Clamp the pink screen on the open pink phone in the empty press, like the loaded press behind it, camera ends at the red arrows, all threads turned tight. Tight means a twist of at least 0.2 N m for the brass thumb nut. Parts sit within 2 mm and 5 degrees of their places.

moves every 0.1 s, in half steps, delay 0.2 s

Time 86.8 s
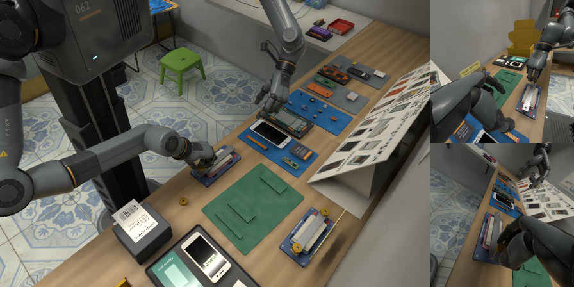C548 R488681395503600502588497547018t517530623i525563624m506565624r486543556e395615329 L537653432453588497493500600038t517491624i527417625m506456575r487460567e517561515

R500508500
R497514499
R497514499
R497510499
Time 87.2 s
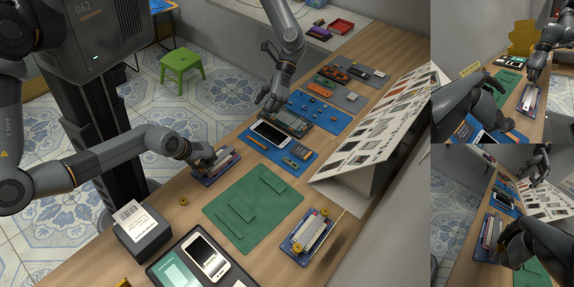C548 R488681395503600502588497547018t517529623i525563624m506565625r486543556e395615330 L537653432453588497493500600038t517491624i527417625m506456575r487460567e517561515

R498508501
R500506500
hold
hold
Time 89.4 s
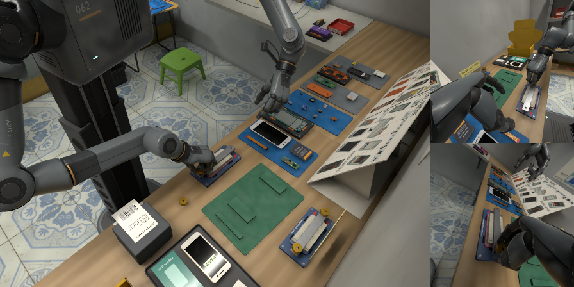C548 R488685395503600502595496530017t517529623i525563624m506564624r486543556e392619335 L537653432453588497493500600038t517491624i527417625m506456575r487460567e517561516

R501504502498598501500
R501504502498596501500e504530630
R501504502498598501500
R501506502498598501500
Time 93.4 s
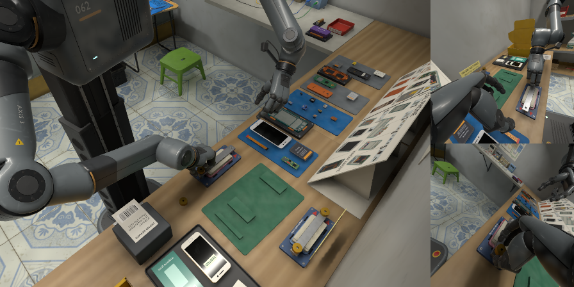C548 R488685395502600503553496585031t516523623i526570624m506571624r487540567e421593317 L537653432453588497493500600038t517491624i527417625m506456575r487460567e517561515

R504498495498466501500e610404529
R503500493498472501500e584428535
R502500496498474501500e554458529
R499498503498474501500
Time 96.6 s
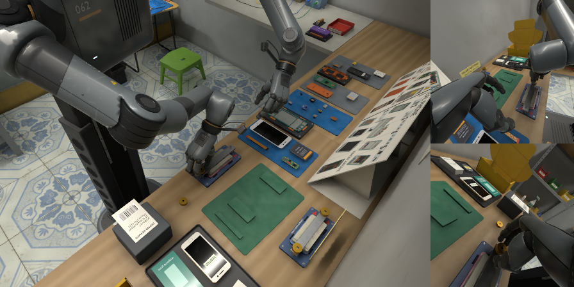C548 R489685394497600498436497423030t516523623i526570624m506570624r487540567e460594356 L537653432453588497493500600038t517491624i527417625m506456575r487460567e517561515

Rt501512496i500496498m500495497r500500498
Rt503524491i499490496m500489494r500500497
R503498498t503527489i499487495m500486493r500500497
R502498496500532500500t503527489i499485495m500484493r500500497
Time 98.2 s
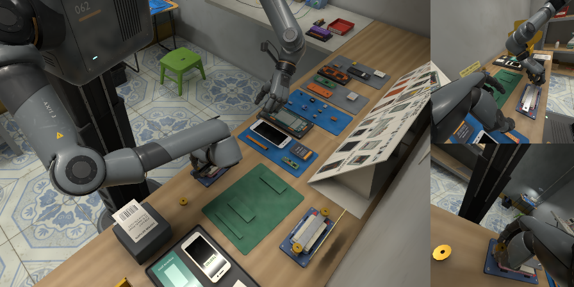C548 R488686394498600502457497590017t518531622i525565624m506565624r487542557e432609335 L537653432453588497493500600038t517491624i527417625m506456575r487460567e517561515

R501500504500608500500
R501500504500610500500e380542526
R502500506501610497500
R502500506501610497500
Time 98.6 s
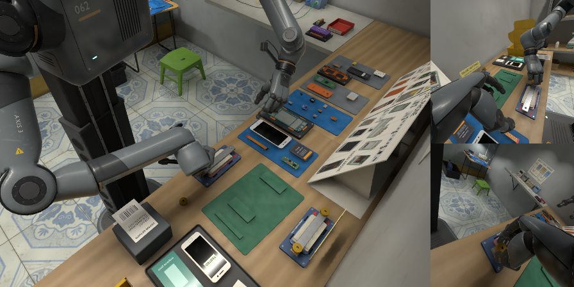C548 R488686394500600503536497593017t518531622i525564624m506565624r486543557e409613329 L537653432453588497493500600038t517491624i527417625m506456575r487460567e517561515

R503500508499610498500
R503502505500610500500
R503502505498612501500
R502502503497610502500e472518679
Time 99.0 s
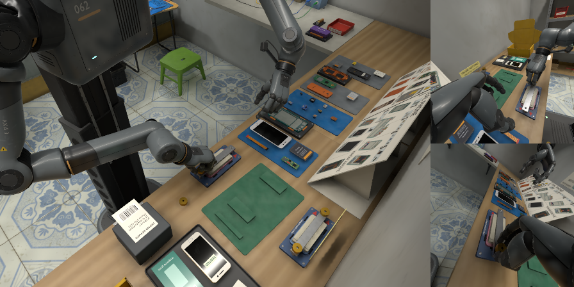C548 R488685395503600502592496538017t518530623i525564624m506564624r486543557e384627350 L537653432453588497493500600038t517491624i527417625m506456575r487460567e517561515

R504504502497610502500e510508607
R504504502498610501500e540508545
R504504499497610499500e568512519
R506504498497610499500e582508539
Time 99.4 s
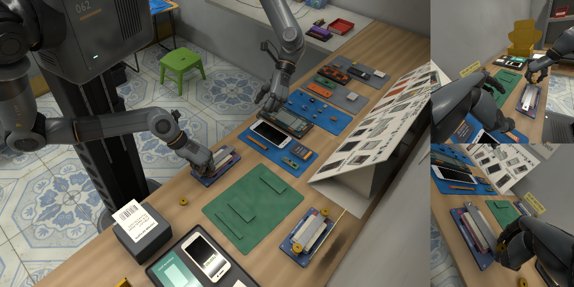C548 R488685395503600500591497459017t517531623i525564624m506565624r486543557e376632384 L537653433453588496493500600038t517491624i527417625m506456575r487460567e517561516

R504504499497610502500e591504549
R503502498498580504500t503530488i499488495m500487494e574500530
R502502499
R502502499499508503500
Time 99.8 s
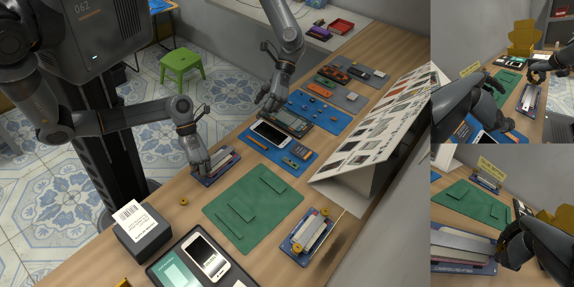C548 R489685395503600497535496406017t517530623i525563624m506564624r486543557e391633392 L537653432453588496493500600038t517491624i527417625m506456575r487460567e517561515

R499502498
hold
Rt505527490i499489497m500487495
Rt502512497i500495499m500494498
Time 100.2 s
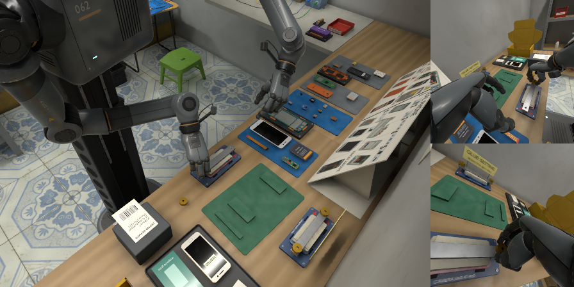C548 R489685395502600497527496404017t515530623i525563623m506564624r486543557e396633393 L537653432453588497493500600038t517491624i527417625m506456575r487460567e517561515

R501500497t500499500i500500499m500499500e506502484
Rt500499500i500501500m500501500e508504483
Rt500499500i500502500m500502500
Rt500500499i500503500m500503499
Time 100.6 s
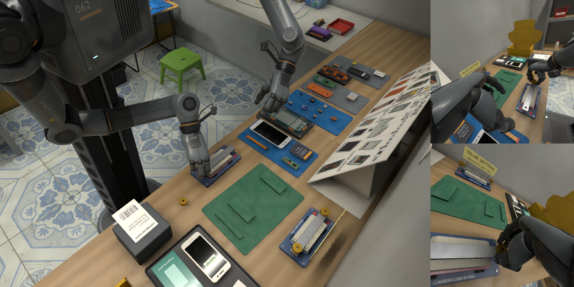C548 R489685395502600496527496404020t515527623i525563623m506565624r486543557e396633392 L537653432453588496493500600038t517491624i527417625m506456575r487460567e517561515

Rt500498499i500504500m500504500
Ri500502500
Ri500500501
Rt501499500i500500501r500499503
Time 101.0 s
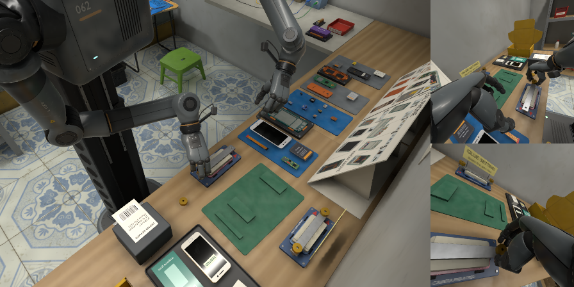C548 R489685394501600496527496404026t515525622i525567623m506569624r486543557e396634391 L537653432453588497493500600038t517491624i527417625m506456575r487460567e517561515

Rt501499501i500502500m500501500r500499505e502500489
Rt501499501i500503500r500499505
R500500500500498500500r500499505
R500498500500466500500r500499505
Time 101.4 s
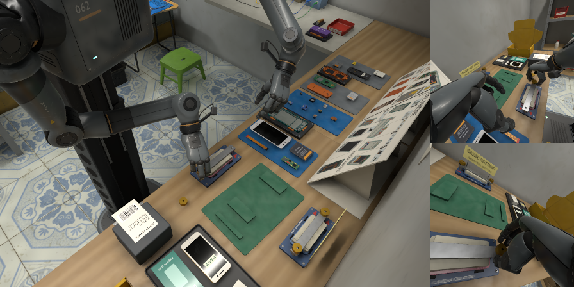C548 R489685394501600496527496404029t516523623i525568624m506570624r487542560e397634390 L537653432453588497493500600038t517491624i527417625m506456575r487460567e517561515

R498498501500424500500r500499504e454504415
R496498501502398499500e440498391
R494498499502390499500
R494496499502388499500
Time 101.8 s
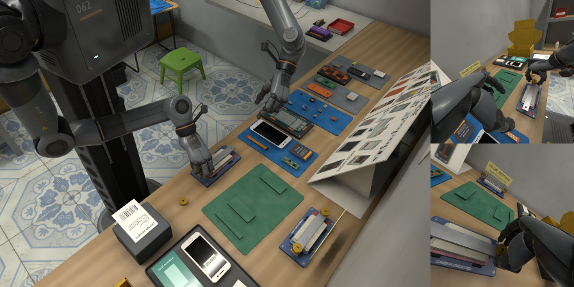C548 R489685395502600497559496420030t516523623i526570624m506570624r487541566e393634382 L537653432453588496493500600038t517491624i527417625m506456575r487460567e517561515

R497498499500388500500
R500498500502388499500e516444353
R500498500503390501500
R498498497503394501500
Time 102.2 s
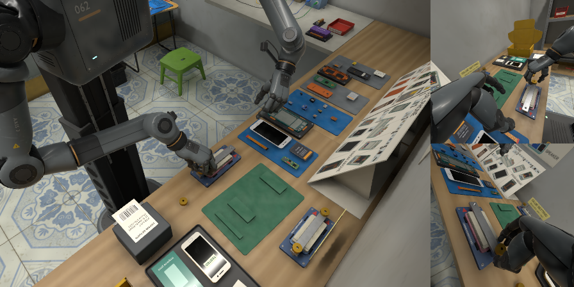C548 R488685395504600499599496489030t516523623i526570624m506570624r487540566e385630356 L537653432453588497493500600038t517491624i527417625m506456575r487460567e517561515

R499498496503400501500
R502496496503410501500
R502496496503424501500e625386427
R503498498503434501500
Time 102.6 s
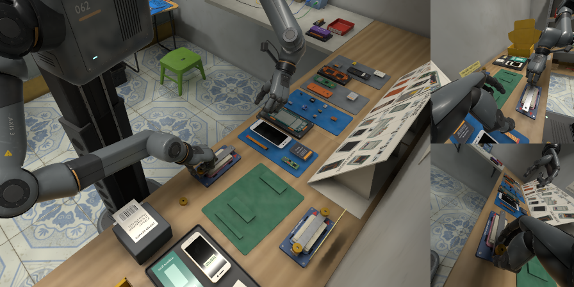C548 R488685395503600501579497561030t516523623i526570624m506570624r487541566e399613327 L537653432453588497493500600038t517491624i527417625m506456575r487460567e517561515

R503498498501438502500
R502498496501450502500
R502498496501462502500e620394527
R503500493498468501500e591422535
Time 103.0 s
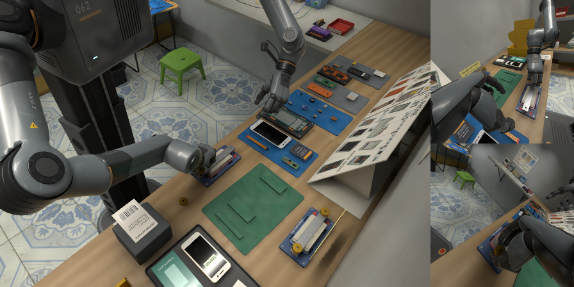C548 R488685395502600504538496592031t516523623i526570624m506570624r487541566e433583318 L537653432453588497493500600038t517491624i527417625m506456575r487460567e517561516

R502500496497470499500e549468525
R499498503498468501500
R498498501499466503500
R498498497498464501500
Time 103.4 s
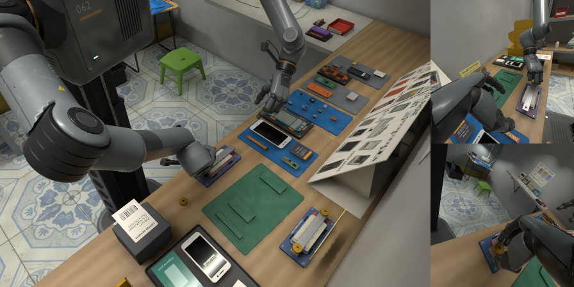C548 R488685395501600503516496599031t516523623i526570624m506570624r487541566e443575322 L537653432453588497493500600038t517491624i527417625m506456575r487460567e517561516

R501500497500440500500
R503502501500410500500e532538543
R504500502500392500500
R504498502498388501500e567516577
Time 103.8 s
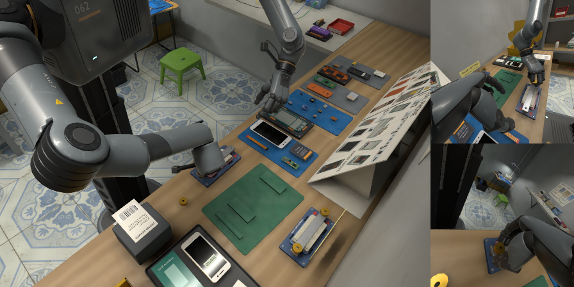C548 R488685394500600504481496598031t516523623i526570624m506570624r487541566e442581324 L537653432453588497493500600038t517491624i527417625m506456575r487460567e517561515

R503500501498390501500
R503500501497390499500e563504588
R501500502497390499500
R503500501497388499500e541494578
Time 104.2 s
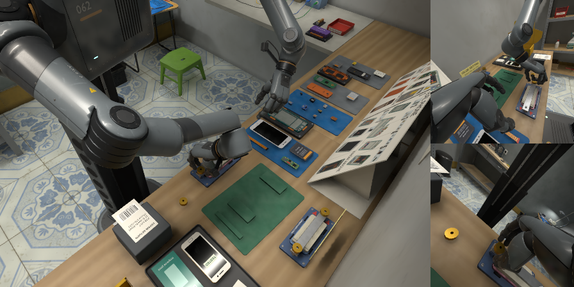C548 R489685394497600503416496553031t516523623i526570624m506570624r487541566e454586338 L537653432453588497493500600038t517491624i527417625m506456575r487460567e517561515

R503502501497388499500
R504502499498390497500e529482557
R503502501498390497500
R502502499498394497500
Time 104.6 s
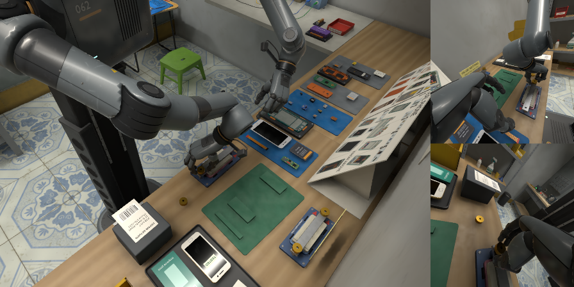C548 R489685394496600500403496475031t516523623i526570624m506570624r487541566e463586354 L537653432453588497493500600038t517491624i527417625m506456575r487460567e517561515

R500502500499428498500
hold
R502500499499496498500
hold
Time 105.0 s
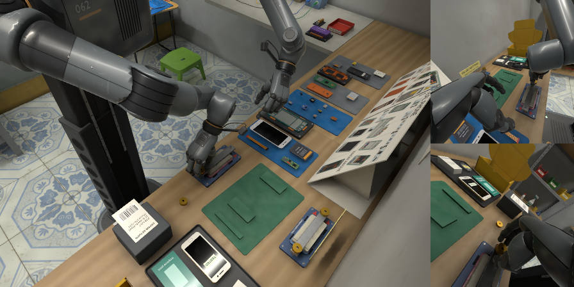C548 R489685394497600498436496424031t516523623i526570624m506570624r487541566e467582361 L537653432453588497493500600038t517491624i527417625m506456575r487460567e517561515

hold
hold
R498500501t500504500i500497500m500495500
Rt500510500i499491500m500490500
Rt501502500i500501500m500499500
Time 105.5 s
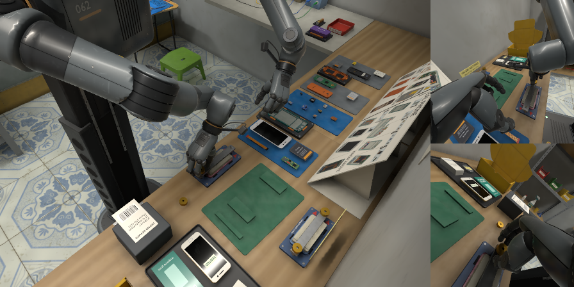C548 R490685394498600497436496423031t516523623i526570624m506570624r487541566e467581361 L537653432453588497493500600038t517491624i527417625m506456575r487460567e517561515

Rt501509497i500498499m500496497r500500498
Rt502520493i500493497m500491495r500500497
Rt503527489i499487496m500486494
Rt503522492i499491497m500487495r500500497
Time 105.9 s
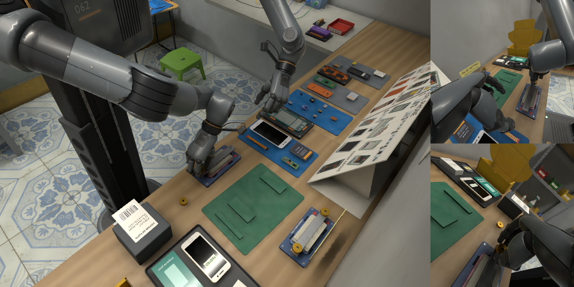C548 R489685394498600497436496423022t517529623i525567624m506568624r487541566e467581361 L537653432453588497493500600038t517491624i527417625m506456575r487460567e517561515

Rt502516495i499492498m500487496r500500497
Rr500500497
Rr500500497
R498500501500520500500t501517494e500500500
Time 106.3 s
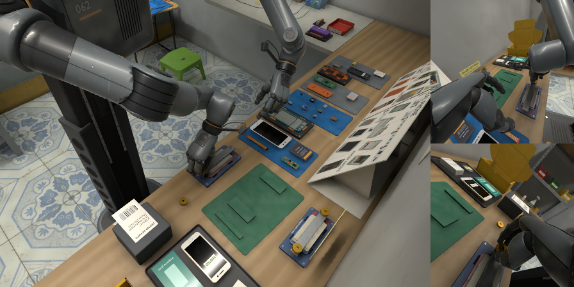C548 R490685394498600497436496423017t517532622i525564623m506568624r487541562e467582361 L537653432453588497493500600038t517491624i527417625m506456575r487460567e517561515

R500500500500562500500i500493498r500501497
R498500501500596500500
R497500499501610502500t502520493i499491498m500486495e479522459
R498500501501612502500t502523491i499489497m500485494r500501499
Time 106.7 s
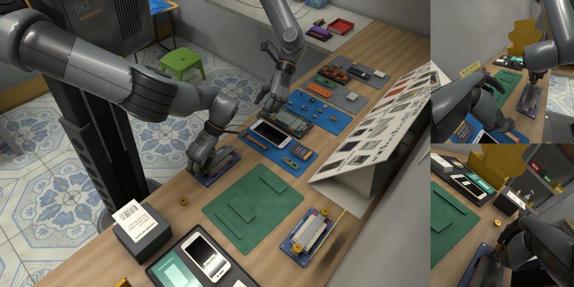C548 R489685394498600497422496438017t517532622i525564623m506568624r487541559e466582360 L537653432453588497493500600038t517491624i527417625m506456575r487460567e517561515

R498500504500612500500t502526489i499488496m500483493e467510438
R498500504502612499500r500501499
R499500506503612501500t502525490e450502420
R500498507503610501500
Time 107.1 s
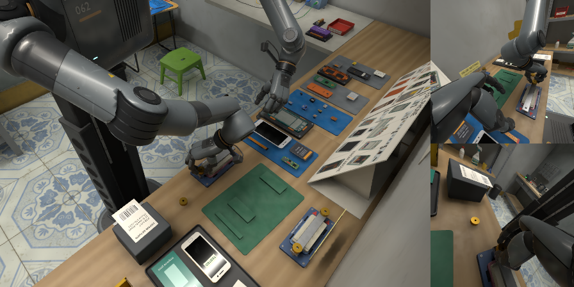C548 R489685393496600499401497513016t518533622i525564624m506567624r487542557e461586350 L537653432453588497493500600038t517491624i527417625m506456575r487460567e517561515

R502498506502612499500e443488420
R505500507502612499500
R505500507502610499500
R506498505502596499500e463464453
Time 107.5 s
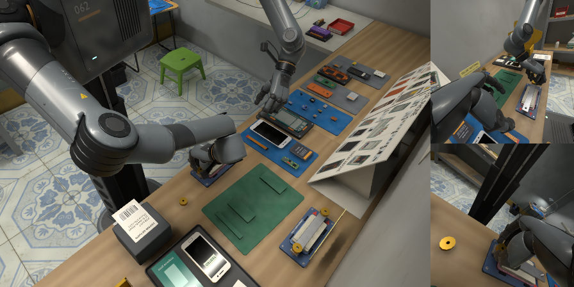C548 R488686393497600502442497582016t519532622i525564624m506567624r486543556e450586332 L537653432453588497493500600038t517491624i527417625m506456575r487460567e517561515

R508498504502564499500t499526489m500485494e485466474
R509498503502536499500e498476489
R511498505501526497500e508476497
R511498505501524497500e524464508
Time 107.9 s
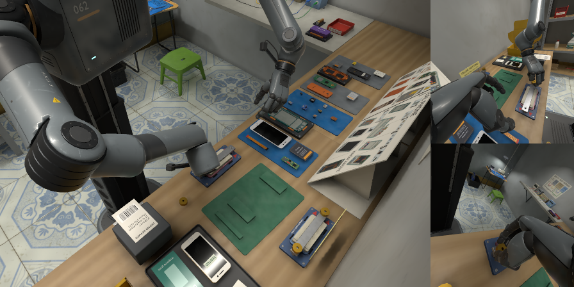C548 R487686394499600503504497600016t519532622i525563624m506566624r486543556e442580322 L536653432453588497493500600038t517491624i527417625m506456575r487460567e517561515

R511498502501524497500e530458511
R509498506502524499500e508482502
R509498506502524499500e458532478
R508498504502524499500e427564467
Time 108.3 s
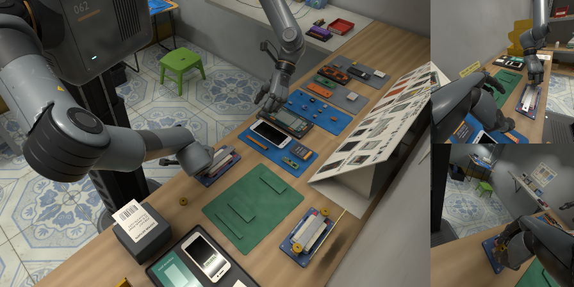C548 R487686394500600503523497597016t519531622i525563623m506566624r486543556e446573323 L537652432453588497493500600038t517491624i527417625m506456575r487460567e517561515

R507498503501532497500e403584472
R507498503501546497500t499528488m500487494e383602485
R507500503501560497500e377606501
R507500503499568498500e389596518
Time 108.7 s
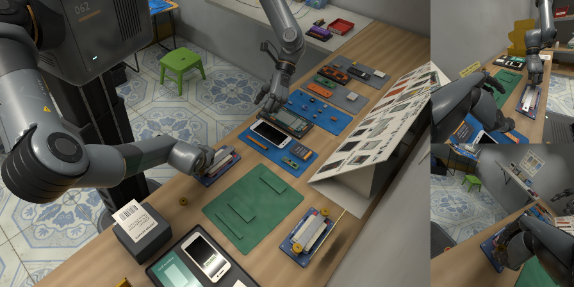C548 R487686395500600503542497591016t518531623i525562623m506565624r486543556e433583318 L537653432453588497493500600038t517491624i527417625m506456575r487460567e517561516

R507500503499580498500e390600541
R508502502499596498500e384612572
R509502499498606497500e396612600
R508502497498612497500i500492497e420600620
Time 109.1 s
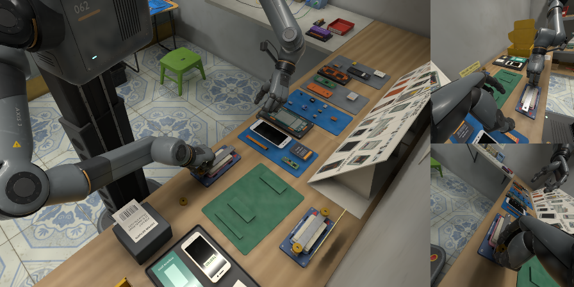C548 R487686395501600503585498553016t516531622i525561623m506566624r486543556e403610325 L537653432453588497493500600038t517491624i527417625m506456575r487460567e517561516

R507502495496614498500e450584629
R508502494497612499500e477570634
R507502493497612499500e501556637
R504502492497612499500e524540631
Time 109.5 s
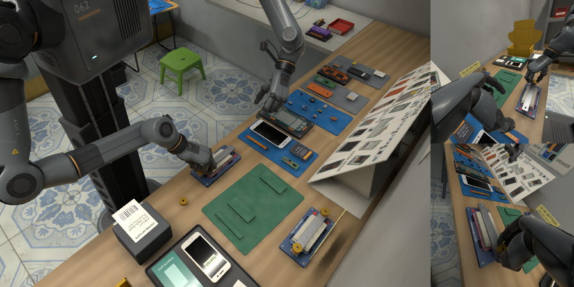C548 R488685396503600501599497485016t515531622i525561623m506566624r486543556e392625344 L537653432453588496493500600038t517491624i527417625m506456575r487460567e517561516

R503504491496612501500e545524619
R503504491497606502500e554510611
R500502493498570501500
R497502492498528501500 L499500496
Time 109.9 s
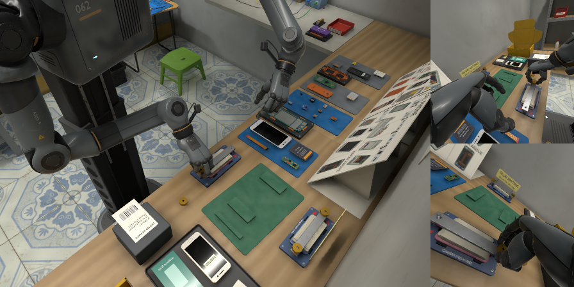C548 R489685396503600498556497417016t515531622i525561623m506566624r486543556e396634372 L537653432453588496493500600038t517491624i527417625m506456575r487460567e517561516

R497502495t504527489
L498498497
Rt503522492i500493498m500487495
Rt500509497i500497499m500495498
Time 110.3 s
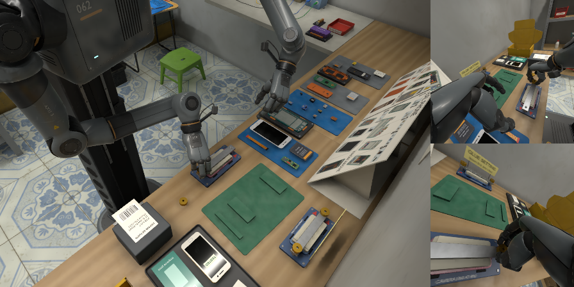C548 R490685395501600497527497404016t515531622i525561623m506567624r486543556e401634382 L537653432453588496493500600038t517491624i527417625m506456575r487460567e517561515

R498502494t499500500i500501500m500501500
Rt499499500 L499500498
Rt499499500i500502500m500502500
Rt499499499i500503500m500503500
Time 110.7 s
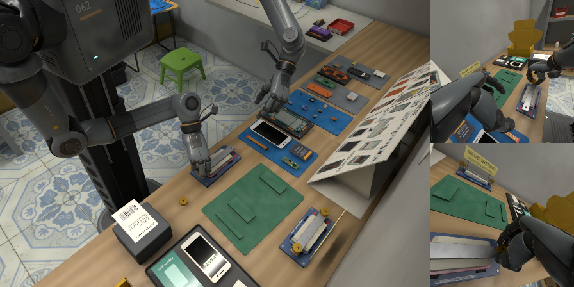C548 R490685395501600497527496404019t515529622i525562623m506567624r486543556e401634382 L537653432453588496493500600038t517491624i527417625m506456575r487460567e517561515

Rt499499499i500503500m500503500
Rm500501500
Ri500501500
Ri500499500
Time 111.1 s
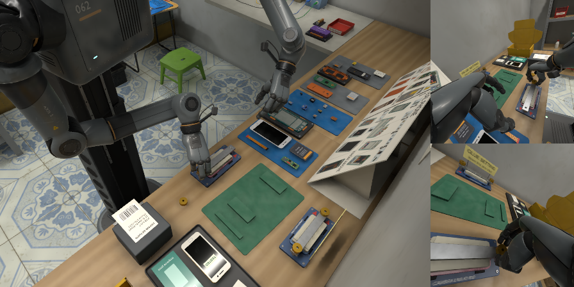C548 R490685394501600497527496404026t515525622i525565623m506570624r486543556e401634381 L537653432453588497493500600038t517491624i527417625m506456575r487460567e517561515

R500498500i500499500
hold
R500498500500494500500t500501500
R500498500500458500500
R498498501500418500500e459496404
R496498501502394499500
R494498499502388499500e465468364
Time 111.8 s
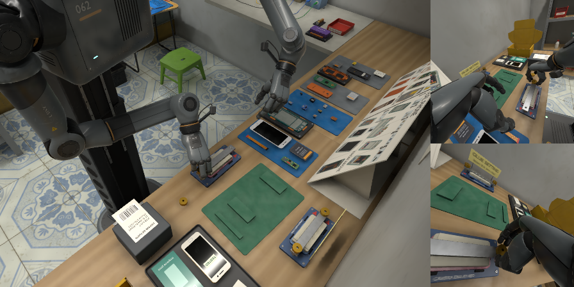C548 R490685395501600496539496408025t515525622i525565623m506570624r486543556e399634378 L537653432453588496493500600038t517491624i527417625m506456575r487460567e517561515

R497496499502390499500
R498498501502390499500e502440368
R498498501503388501500t500502500
R497498499503388501500
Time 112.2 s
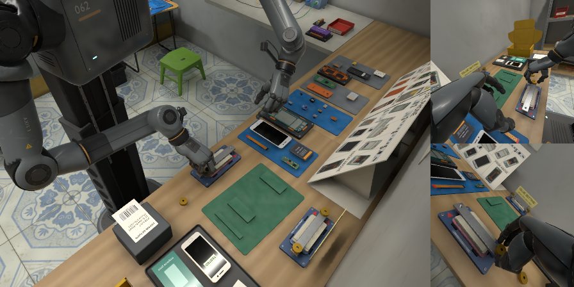C548 R489685395503600498593496462025t515525622i525565623m506570624r486543556e392629351 L537653432453588497493500600038t517491624i527417625m506456575r487460567e517561516

R499496498503390501500t500503499e582396389
R501496497503394501500e604386407
R503496493503410501500e603396437
R504496495503426501500t499503499e594410465
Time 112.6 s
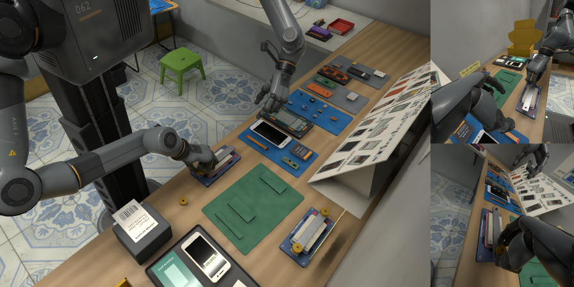C548 R488685396503600501591497542025t515526622i525565623m506570624r486543556e402611326 L537653432453588497493500600038t517491624i527417625m506456575r487460567e517561516

R503496501503436501500t499503499e601410482
R504496502503442501500t499504499e615402499
R506496501502450499500
R508498497500460500500t499505499e603412527
